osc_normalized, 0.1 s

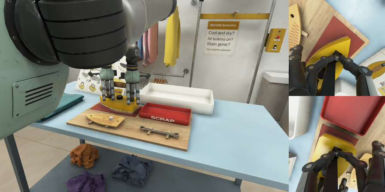R 618 -91 94, -1 0 -100, -90 -44 1, 8, tips 0 -15 145, 23 88 140, 0 11 147, -23 88 140. L 622 55 93, 1 -1 -100, 85 52 0, 8, tips 0 14 144, 23 -86 141, 0 -12 146, -23 -86 141. Base. Camera -168 -405 417, 89 28 -35, 31 -95 3

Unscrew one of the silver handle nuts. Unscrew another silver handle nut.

[0.000, 0.000, 0.000, -0.001, 0.002, -0.139, 0.90, 0.000, -0.019, 0.006, 0.000, 0.005, -0.007, 0.000, 0.031, 0.012, 0.000, 0.005, -0.007, -0.007, 0.001, 0.001, 0.000, 0.001, -0.146, 0.90, 0.000, 0.019, 0.006, 0.000, -0.011, -0.007, 0.000, -0.032, 0.006, 0.000, -0.011, -0.007, 0.000, 0.000, 0.000]
